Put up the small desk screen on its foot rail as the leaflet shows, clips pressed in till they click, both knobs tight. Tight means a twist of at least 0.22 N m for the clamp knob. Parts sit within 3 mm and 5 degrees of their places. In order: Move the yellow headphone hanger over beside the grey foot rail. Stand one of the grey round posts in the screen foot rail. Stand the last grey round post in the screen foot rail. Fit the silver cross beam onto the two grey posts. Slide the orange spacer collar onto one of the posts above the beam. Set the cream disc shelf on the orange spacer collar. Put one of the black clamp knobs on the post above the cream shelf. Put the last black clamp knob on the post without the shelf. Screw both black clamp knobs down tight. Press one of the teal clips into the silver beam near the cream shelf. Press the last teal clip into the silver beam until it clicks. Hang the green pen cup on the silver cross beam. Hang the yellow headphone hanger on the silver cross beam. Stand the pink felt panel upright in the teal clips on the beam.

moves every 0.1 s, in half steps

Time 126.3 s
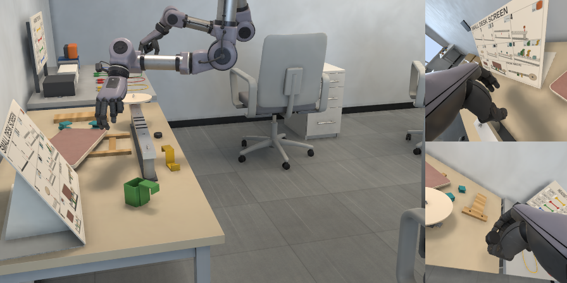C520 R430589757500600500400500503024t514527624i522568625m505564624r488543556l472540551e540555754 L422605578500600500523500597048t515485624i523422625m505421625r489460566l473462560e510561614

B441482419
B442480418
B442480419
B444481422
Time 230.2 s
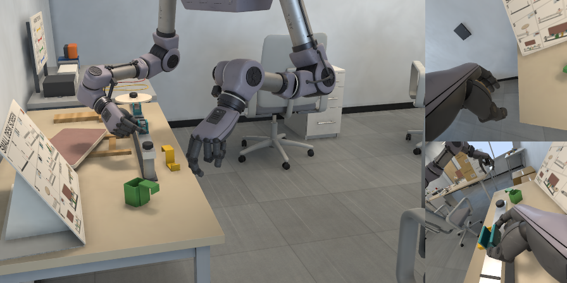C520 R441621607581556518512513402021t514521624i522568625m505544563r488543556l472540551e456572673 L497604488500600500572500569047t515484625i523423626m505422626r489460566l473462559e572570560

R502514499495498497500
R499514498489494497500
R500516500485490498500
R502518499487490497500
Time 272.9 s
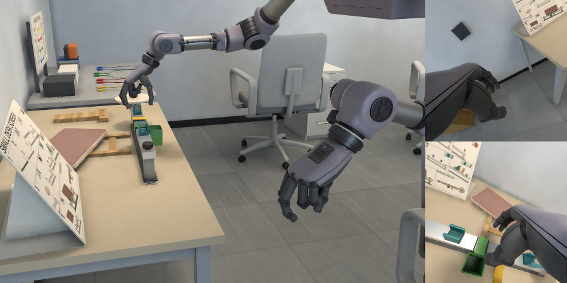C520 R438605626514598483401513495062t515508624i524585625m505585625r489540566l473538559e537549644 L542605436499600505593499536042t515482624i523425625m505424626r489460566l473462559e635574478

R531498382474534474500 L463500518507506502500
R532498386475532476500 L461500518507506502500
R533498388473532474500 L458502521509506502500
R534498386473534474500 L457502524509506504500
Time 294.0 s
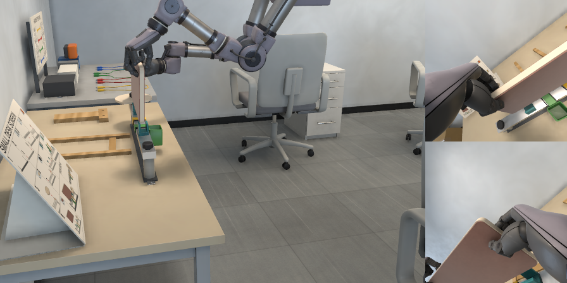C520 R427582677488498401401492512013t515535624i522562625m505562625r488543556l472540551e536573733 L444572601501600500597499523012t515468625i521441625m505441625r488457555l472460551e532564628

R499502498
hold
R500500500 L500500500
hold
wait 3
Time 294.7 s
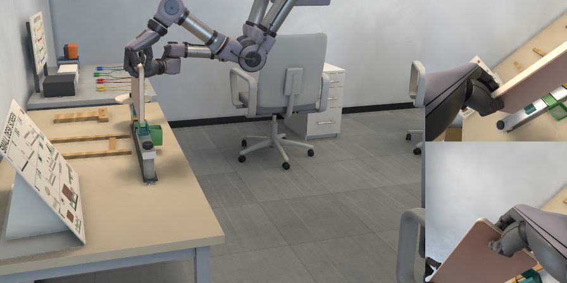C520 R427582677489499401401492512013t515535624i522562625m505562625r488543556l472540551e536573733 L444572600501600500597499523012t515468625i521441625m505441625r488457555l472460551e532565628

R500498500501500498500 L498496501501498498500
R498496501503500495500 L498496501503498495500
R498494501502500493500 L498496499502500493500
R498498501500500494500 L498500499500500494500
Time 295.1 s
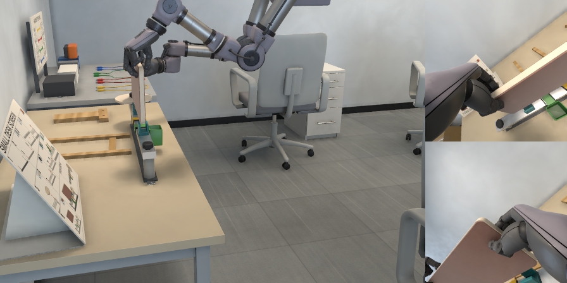C520 R427582677489500401401495511013t515535624i522562625m505562625r488543556l472540551e537573732 L444572600504600501597496523012t515468625i521441625m505441625r488457555l472460551e531564627

R500504500501500496500 L498504501501500496500
R500506500 L498506501
R500504500 L500504500
L500502500t503473489i499512496
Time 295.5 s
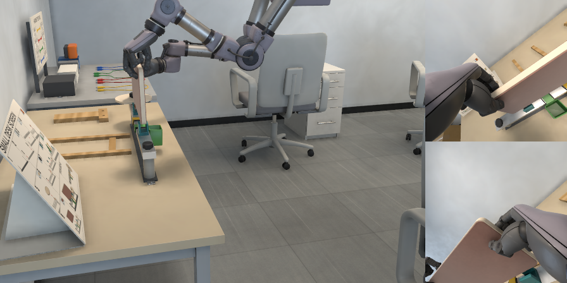C520 R427583677489501401401497511013t515535624i522562625m505562625r488543556l472540551e537573732 L444573600506600501597494523012t515468625i521441625m505441625r488457555l472460551e530563627

R500502500
hold
R500500500
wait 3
R500502500 L500502500
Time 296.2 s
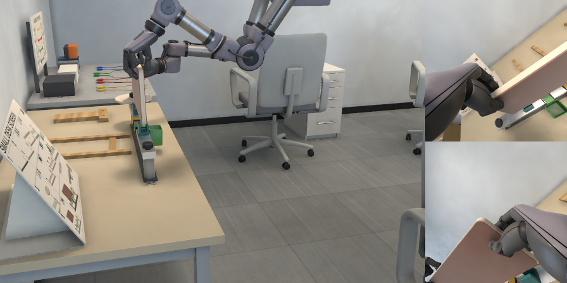C520 R427583677489501401401497511013t515535624i522562625m505562625r488543556l472540551e537573732 L444573601506600501597494523012t515468624i521441625m505441625r488457555l472460551e530563627

R498504501 L500506500
R498508501 L500510500
R500512500 L500512500
R500514500 L500512500
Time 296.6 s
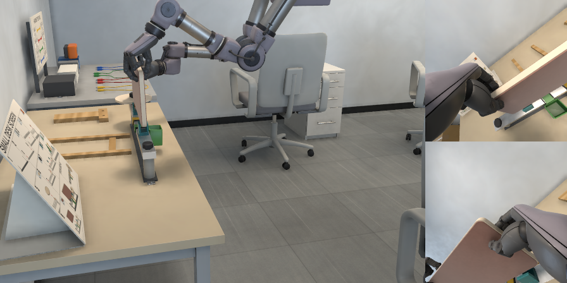C520 R427585677489501401401497511013t515535624i522562625m505562625r488543556l472540551e536573733 L444576601506600501597494523012t515468624i521441625m505441625r488457555l472460551e531564627

R500514500 L500514500
R498508501 L499510498
R500506500 L499506498
hold
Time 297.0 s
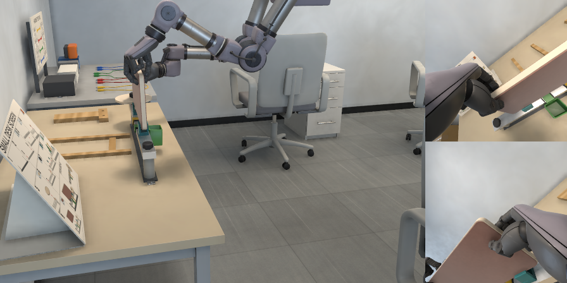C520 R427587677489501401401497511013t515535624i522562625m505562625r488543556l472540551e536572733 L444578600506600501597494523012t515468624i521441625m505441625r488457555l472460551e532565627

R500502500 L500500500
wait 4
R498498501
hold
hold
hold
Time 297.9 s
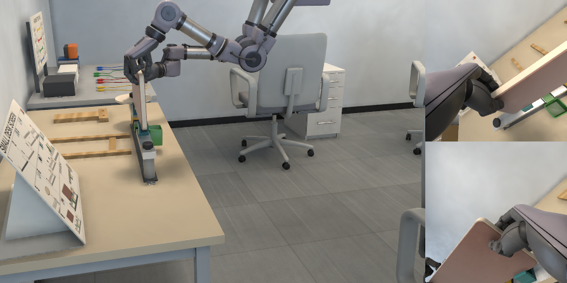C520 R427587677489501401401497511013t515535624i522562625m505562625r488543556l472540551e536572733 L444578601506600501597494523012t515468624i521441625m505441625r488457555l472460551e533565627

R499504502 L498504501
R499508502 L498508501
R498514501 L500514500
R500518500 L501516498
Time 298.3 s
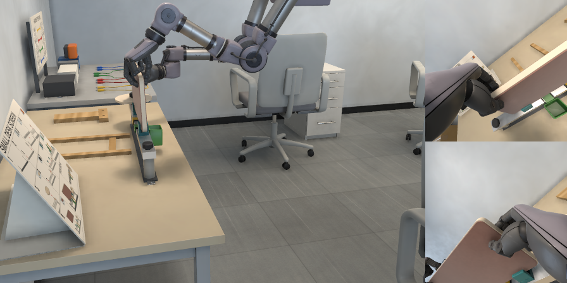C520 R426589678489501401401497511013t515535624i522562625m505562625r488543556l472540551e535572734 L444580601506600501597494523012t515468624i522441625m505441625r488457555l472460551e533565627

R500516500 L501516498
R500514500 L499514498
R501510502 L500508500
R501506502 L500506500
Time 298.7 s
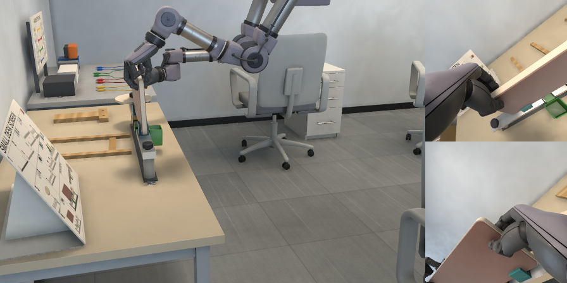C520 R426592678489501401401497511013t516535624i522562625m505562625r488543556l472540551e534572734 L443582601505600501597494523012t515468624i522441625m505441625r488457555l472460551e534566627

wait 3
Rt501516494i499490497m500493497 Lt502486496i500506498m500506498
R502502501t499500500i500499500m500499500 L504504499t500501500i500501500m500501500
R502500501t500499500i500501500m500501500 Li500499500m500499500
L502502499
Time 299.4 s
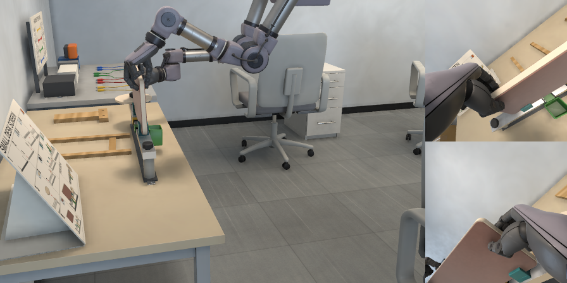C520 R427592678489501401401497511017t516532624i522564626m505564625r488543556l472540551e534572734 L444582601506600501597494523015t515470625i522440626m505440625r488457555l472460551e534566627

R500498500t500501500i500501500m500501500 L502500499t500499500i500498500m500498500
R499496498t500500499i500501500m500501500 L500498500t500500499
Rt500496500i500505500m500505500 L500498500t500504500i501495500m500495500r500500501
R500496500t500490500i501508500m500508500r500498505l500499504 L500496500t500508500i501492500m500492500r500502505l500502504
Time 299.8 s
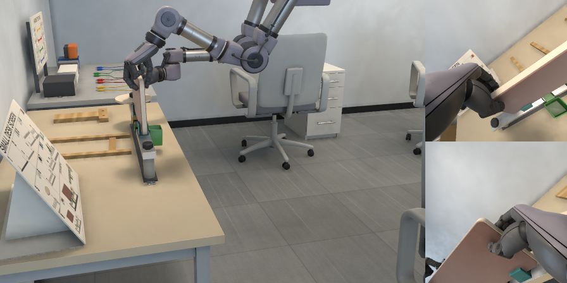C520 R426591678489501401401497511023t516530624i522567626m505567625r488543556l472540551e534572734 L444582600506600501597494523021t515472624i522436626m505436626r488457556l472460551e534566627

Rt500488500i501509500m500510500r500499505 Lt500509500i501490500m500490500r500501505l501502505
Rt499488500i501510500m500511500r500499505l500499505 Lt500509500i501489500m500489500r500501505l501502506
Rt500491500i501508500m500509500r500499505l500499504 Lt500509500i501489500m500489500r500501505l500501504
Rt500494500i500504500m500504500r500499505l500499504 Li501493500r500501505l500500503
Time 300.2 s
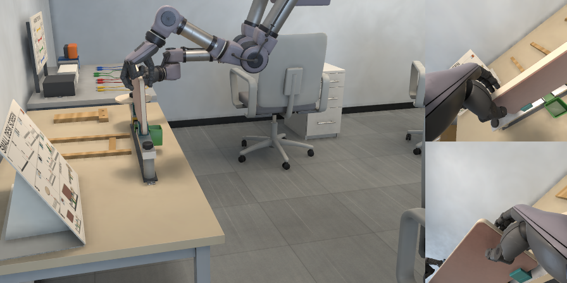C520 R426591678489501401401497511048t515516624i523579626m505580626r489540563l473538557e534572734 L444582600506600501597494523046t515484625i523422626m505422626r489459563l473462558e534565627

Lr500501504
Ll500500501
Rl500500501
R499500504 L499496498
R498498509 L501490496
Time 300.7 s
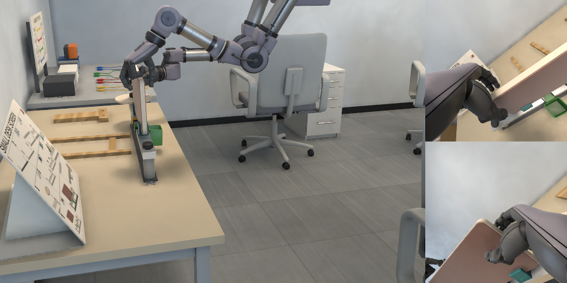C520 R426591678489501401401497511050t515514624i523579626m505580626r489540566l473538559e534572734 L444581600506600501597494523050t515486625i523421626m505420626r489460566l473462559e534565627

R495496520 L502482491
R493496529 L503474489
R492494539 L507466486
R496490547 L512460482
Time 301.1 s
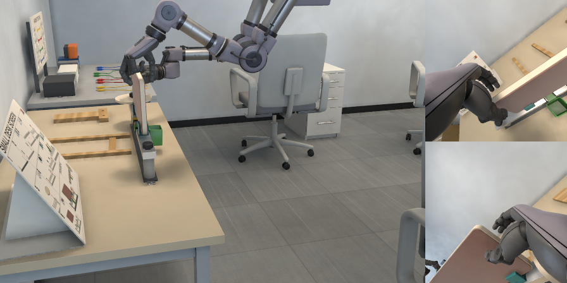C520 R425590684489501401401497511051t515514624i523579626m505580626r489540566l473538560e533572739 L445576598506600501597494523050t515486625i523421626m505420626r489460566l473462559e533565625

R510482555 L527460478
R528478561 L547464475
R546472566 L571472473
R560464571 L585474469
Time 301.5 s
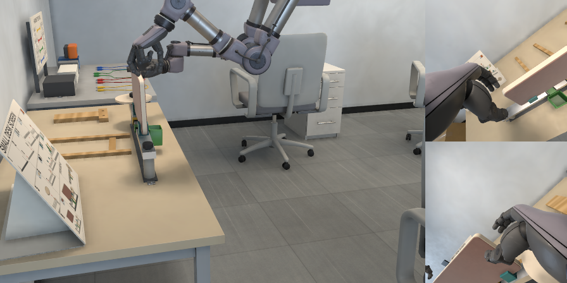C520 R430585697489501401401497511051t515514624i523579626m505580626r489540566l473538560e540573750 L454568593505600501597495523050t515486625i523421626m505420626r489460566l473462559e536566618

R568460571 L595478469
R572458570 L599478468
R566462563 L590480472
R553468552 L572484477
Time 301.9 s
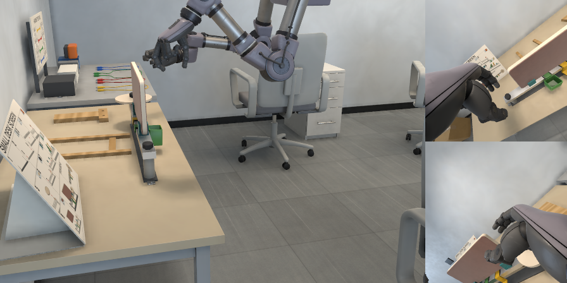C520 R443578710488502401401497511051t515514624i523579626m505580626r489540566l473538560e555570768 L472564587505600501597495523050t515486625i523421626m505420626r489460566l473462559e553569601

R535476538 L549490483
R523484523 L532494489
R511494510 L515496496
R503498503
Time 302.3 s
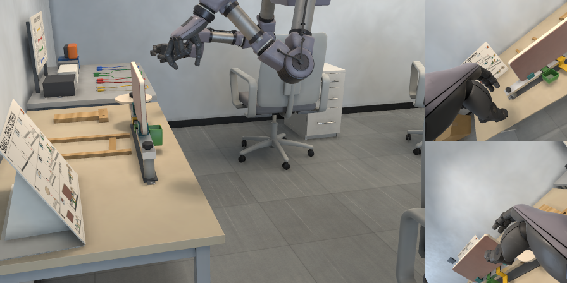C520 R451574717489501401401497511051t515514624i523579626m505580626r489540566l473538560e560566778 L481562584506600501597494523050t515486625i523421626m505420626r489460566l473462559e563566589

hold
hold
hold
hold
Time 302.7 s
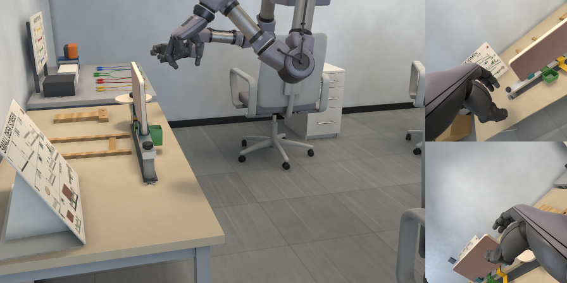C520 R451574717489501401401497511051t515514624i523579626m505580626r489540566l473538560e560566779 L481562584506600501597494523050t515486625i523421626m505420626r489460566l473462559e563566588

hold
hold
hold
hold
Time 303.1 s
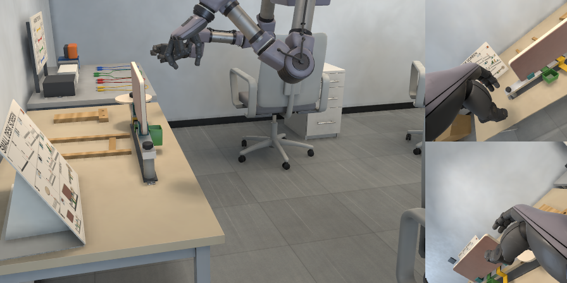C520 R451574717489501401401497511051t515514624i523579626m505580626r489540566l473538560e560566779 L481562584506600501597494523050t515486625i523421626m505420626r489460566l473462559e563566588

hold
hold
hold
hold
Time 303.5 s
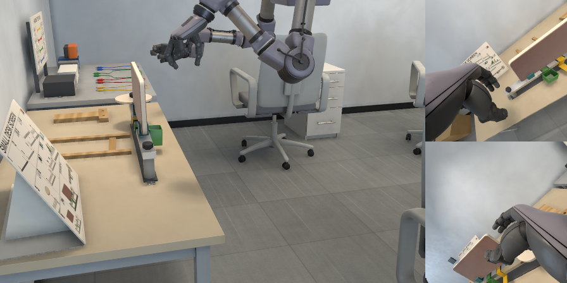C520 R451574717489501401401497511051t515514624i523579626m505580626r489540566l473538560e560566779 L481562584506600501597494523050t515486625i523421626m505420626r489460566l473462559e563566588

done
